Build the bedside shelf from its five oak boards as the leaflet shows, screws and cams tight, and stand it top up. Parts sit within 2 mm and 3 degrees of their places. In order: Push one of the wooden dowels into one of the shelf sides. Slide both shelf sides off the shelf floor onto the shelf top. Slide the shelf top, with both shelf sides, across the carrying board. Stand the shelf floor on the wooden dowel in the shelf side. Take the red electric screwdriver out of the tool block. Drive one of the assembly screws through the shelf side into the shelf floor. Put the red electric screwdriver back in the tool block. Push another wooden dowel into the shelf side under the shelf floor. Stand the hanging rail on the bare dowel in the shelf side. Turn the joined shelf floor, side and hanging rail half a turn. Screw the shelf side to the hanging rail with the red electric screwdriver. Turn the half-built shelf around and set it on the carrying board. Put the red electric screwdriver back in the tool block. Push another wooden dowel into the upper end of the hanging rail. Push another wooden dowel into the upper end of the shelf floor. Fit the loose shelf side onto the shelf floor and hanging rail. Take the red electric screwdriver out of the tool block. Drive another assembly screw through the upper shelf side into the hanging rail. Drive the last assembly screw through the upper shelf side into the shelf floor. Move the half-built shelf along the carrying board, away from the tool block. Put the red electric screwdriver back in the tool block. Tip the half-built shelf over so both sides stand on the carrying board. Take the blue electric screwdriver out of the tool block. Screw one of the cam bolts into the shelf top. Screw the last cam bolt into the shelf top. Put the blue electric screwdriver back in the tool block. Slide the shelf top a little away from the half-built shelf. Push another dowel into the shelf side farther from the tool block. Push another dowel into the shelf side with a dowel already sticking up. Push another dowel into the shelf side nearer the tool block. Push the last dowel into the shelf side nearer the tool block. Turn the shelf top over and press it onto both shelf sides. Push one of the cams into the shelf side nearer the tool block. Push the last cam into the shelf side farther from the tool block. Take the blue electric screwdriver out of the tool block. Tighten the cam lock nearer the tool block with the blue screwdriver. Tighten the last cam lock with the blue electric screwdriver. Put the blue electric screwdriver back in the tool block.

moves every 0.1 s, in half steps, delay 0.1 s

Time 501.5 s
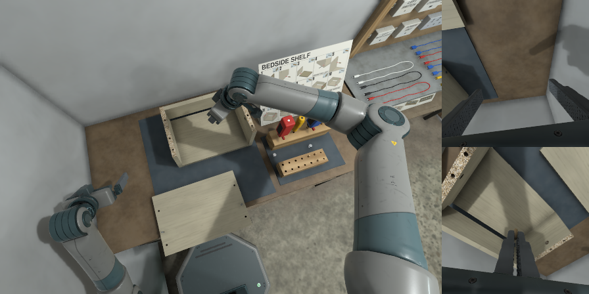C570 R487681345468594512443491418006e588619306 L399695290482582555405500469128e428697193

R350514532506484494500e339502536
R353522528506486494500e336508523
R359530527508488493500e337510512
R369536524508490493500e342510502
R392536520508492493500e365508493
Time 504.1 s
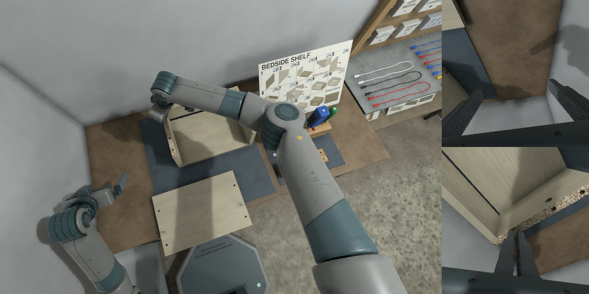C570 R444696354473595514455500411006e539624308 L399695289483582555405500469128e428697192

hold
R500518500
hold
hold
R502506499
R503500498500500500510
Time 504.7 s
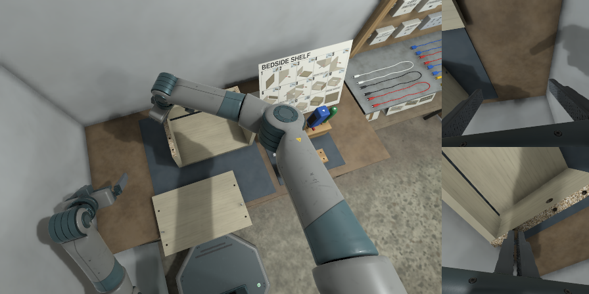C570 R444697354473595514455500411006e539625308 L399695289483582555405500469128e428697192

hold
R501496497
hold
R502490495
R504480495
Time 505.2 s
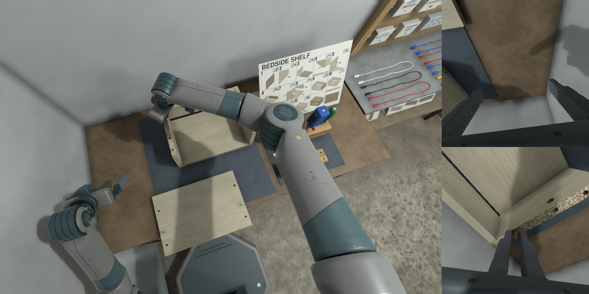C570 R444698354473595514455500411016e539625308 L398695290483582555405501469128e428697192

R503468496
R503470498
hold
hold
hold
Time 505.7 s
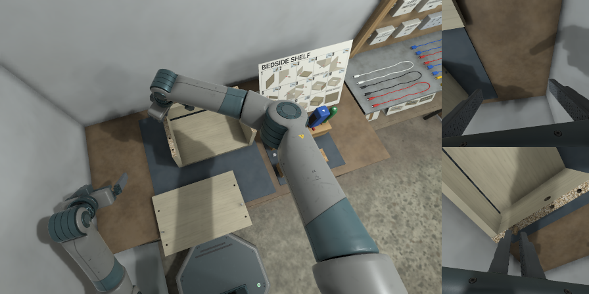C570 R444693354473595514455500411016e540623309 L398695290483582555405501469128e428697192

hold
R501498497500500500484
hold
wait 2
R501504497
R501512497499500498500
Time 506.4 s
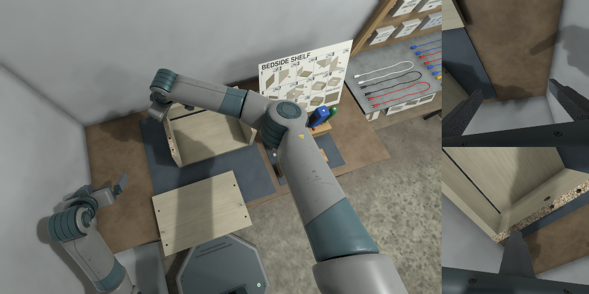C570 R444693354473595514455500411000e540623309 L398695290483582555405500469128e428697192

R502522499
R499524498
R499530498499500498500
R499540498
R497548499498500497500
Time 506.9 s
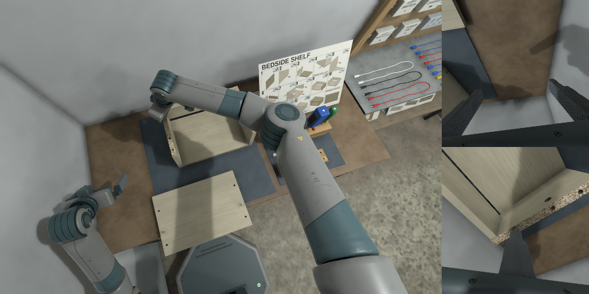C570 R444695354473595514454500411000e538624308 L399695289483582555405500469128e428697192

R497554499
R498554501498500497500
hold
hold
hold
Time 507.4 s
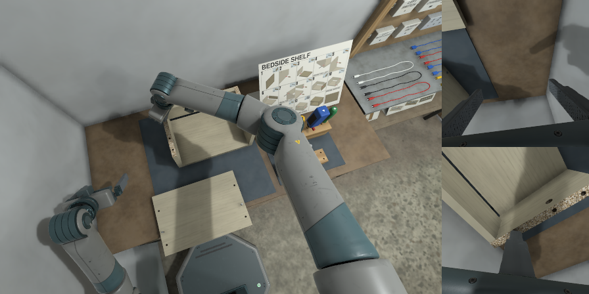C570 R444697354474596514454500411000e537625307 L399695289483582555405500469128e428697192

R499532498
R501520497500500500500e505504502
R501508497501500502500
R503494496
R503474496501500502500
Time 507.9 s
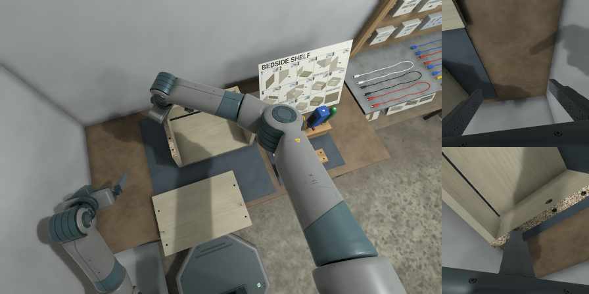C570 R444697354474596514454500411000e539624308 L398695290483582555405500469128e427697193

R507452496
R528440489501494502500
R558448481500488500500
R597474473500480500500
R625496466498476501516e629502501
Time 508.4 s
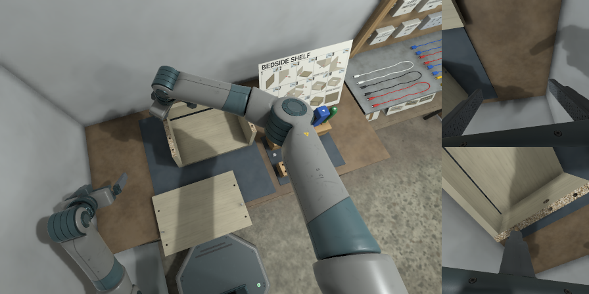C570 R450688352473595513458501409000e550620310 L398695290483582555405501469128e427697192

R641510462497476502500e645506492
R647514459495478503500e644508483
R647516456495484503500e646508473
R646518454495488503500
R644518454493492504500
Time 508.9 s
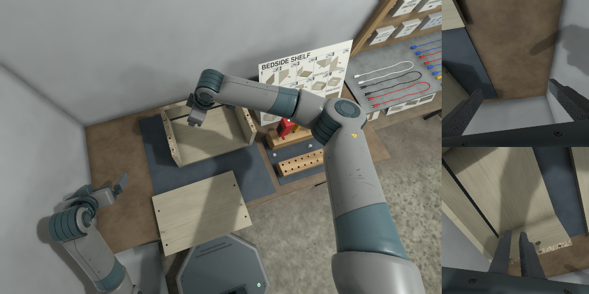C570 R481691345469595507473499404016e583622306 L399695290483582555405501469128e428697192

R643518452493494504500
R642520450493498504500
R641520448
R641520448497500502500e623484429
R641518448497500502500
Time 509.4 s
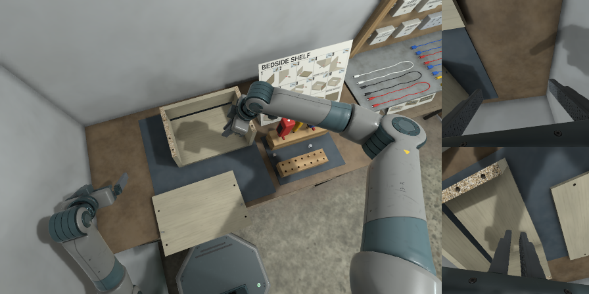C570 R512695335467594503475494403016e613621293 L399695290483582555405500469128e427697192

R642520450
R641522453498502501500
R641524457499504498500
R642524463501506497500
R644526470503508496500
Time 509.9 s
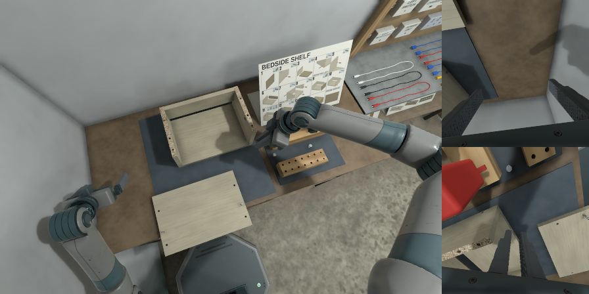C570 R544700325466594503474493404016e636615274 L399695290483582555405500469128e427697192

R645528476503512496500
R646532482504514495500
R645534489504518495500
R641534494506518494500
R634534498504520495500
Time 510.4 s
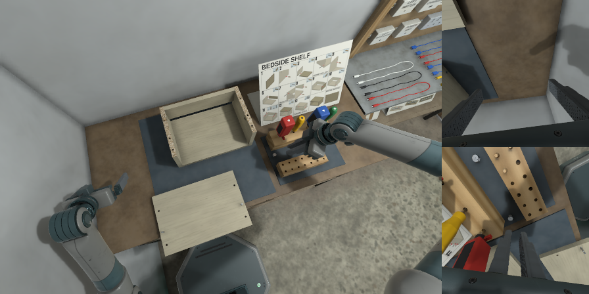C570 R576707322469595508464497407016e649607257 L399695290483582555405500469128e427697192

R612528499504516495500
R585522500503514496500
R550510499
R521504500502504499500
R504498500502502499500
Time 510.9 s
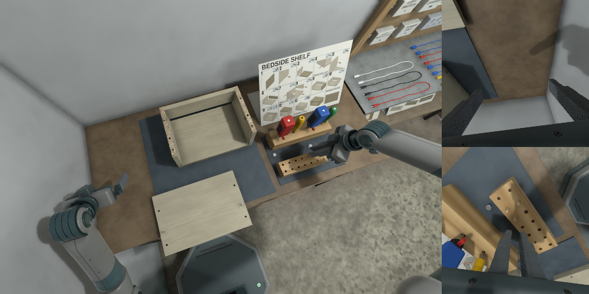C570 R596712322472595514455499411016e653603251 L399695290483582555405500469128e427697193

hold
hold
R498518497
R498540497
R497552495
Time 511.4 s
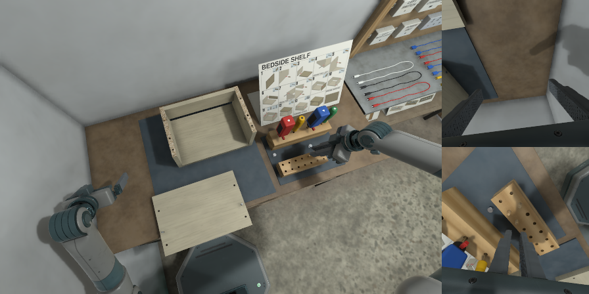C570 R596714322472595514454500411016e652604252 L399695290483582555405500469128e427697193

R496550497
R498542497
R498532497e489514518
R498518497
R497506499
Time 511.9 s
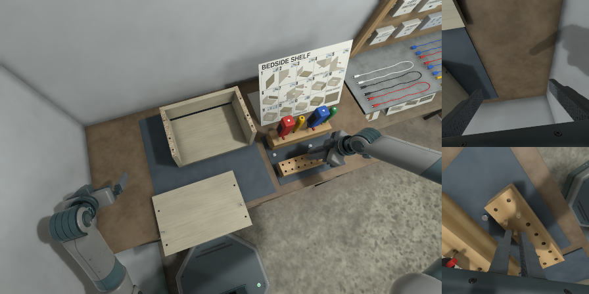C570 R596724322472595514454500411016e650608255 L399695290483582555405500469128e427697192

hold
hold
R499498498499500498484
hold
hold
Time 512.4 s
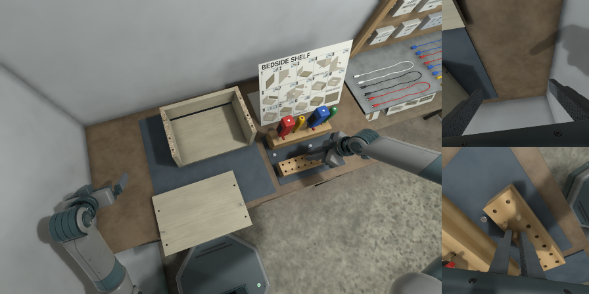C570 R596725322473595514454500411006e650609256 L399695290483582555405500469128e427697192

hold
hold
hold
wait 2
R498496497
hold
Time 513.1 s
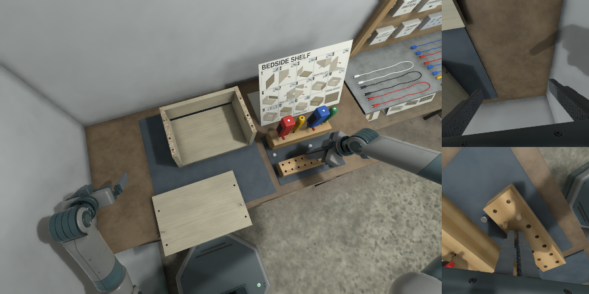C570 R596725322473595514454500411006e650609256 L399695290483582555405500469128e427697192

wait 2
R498474497
R498450497
R499424498
R494414497501498502500
R468418495499494503500
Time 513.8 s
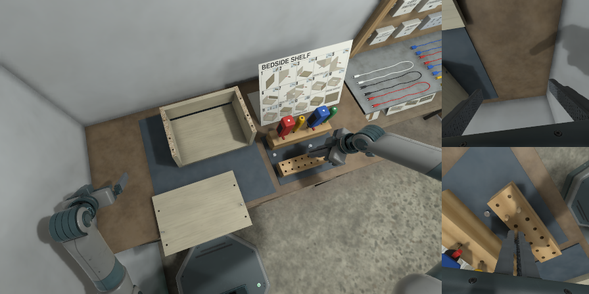C570 R596715322473595514454500411006e652603252 L399695290483582555405500469128e427697192

R434432493498486505500
R397450492497478506500
R371460490495474507500
R354468490495470507500
R350470490495470507500
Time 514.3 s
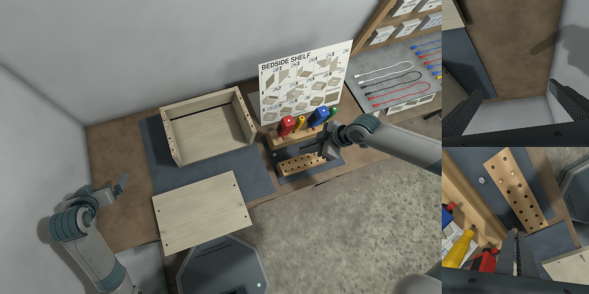C570 R575703321467594507468496405006e649606258 L399695290483582555405500469128e427697192

R351474492494470506500e444544580
R352476494495472503500e435544585
R351478497495474503500e421542593
R350480499497474502500e412542593
R351482504497474502500e403538593
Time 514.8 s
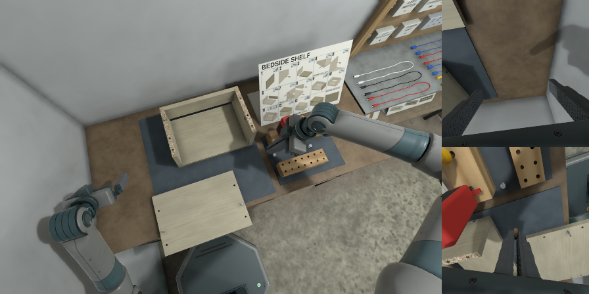C570 R542699320464593496490492401006e634615276 L399695290482582555405500469128e427697192

R352482506498474501500
R353482507500476500500
R353482507502476499500
R353482507503478501500
R352480506505478502500
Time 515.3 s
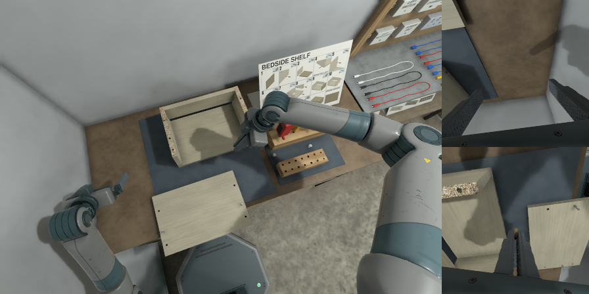C570 R510695322466593488509491401006e610622295 L399695290482582555405500469128e428697192

R352482503507480501500e368512563
R353482500509480500500e365504558
R353484500509482500500e361500551
R354486497511484499500
R359488494510486497500
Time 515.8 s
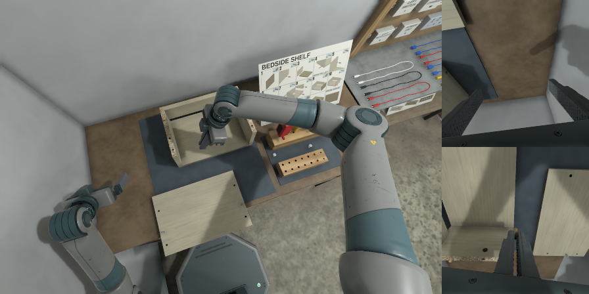C570 R477692322468594488523496403006e580624307 L399695290482582555405500469128e428697192

R368490494510488497500
R390490493508490498500
R416492494508492498500
R451494495
hold
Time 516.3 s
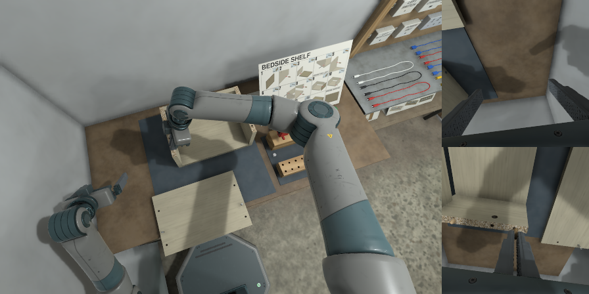C570 R455691321471595491530500405006e560624310 L398695290483582555405500469128e428697192

R496498497500500500500
hold
hold
R502510499
R503520498
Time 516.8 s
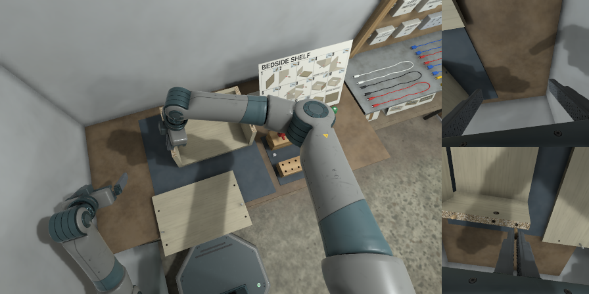C570 R454691321471595491531500405006e557624310 L398695290483582555405500469128e428697192

R503528496
R503524496500500500500
R501522497
R501518497
R501520497
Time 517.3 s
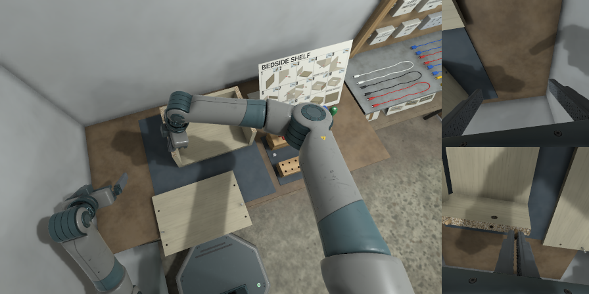C570 R454696321471595491531500405006e557626309 L399695290483582555405500469128e428697192

R500522496
R501522497499500498500
hold
hold
hold
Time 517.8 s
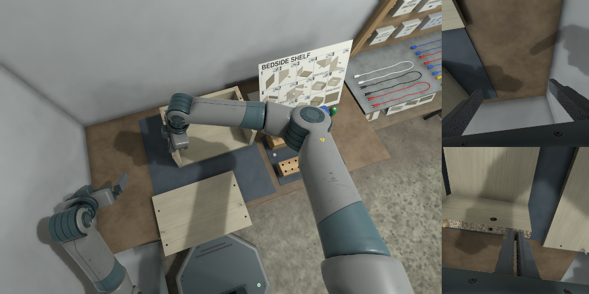C570 R454699321471595490531499405006e556628308 L399695290483582555405500469128e428697192

hold
hold
R502502499
R502500499500500500510
hold
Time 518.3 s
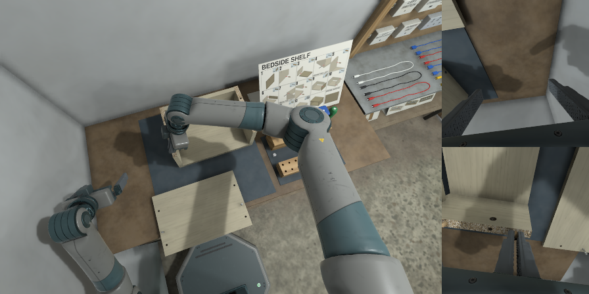C570 R454699321471595490531499405006e556628308 L398695290483582555405501469128e428697192

R503494501
hold
R501492497
R502480499e498484505
R502468499
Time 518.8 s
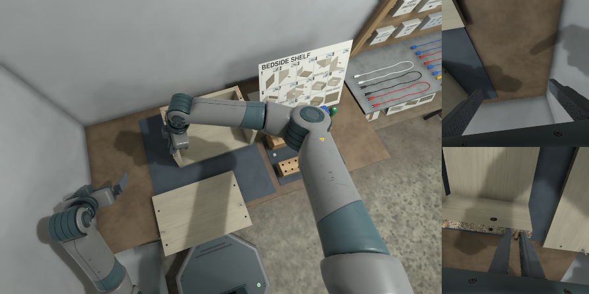C570 R454698321471595490531499405016e556627309 L398695290483582555405500469128e428697192

R503470501
hold
hold
hold
hold
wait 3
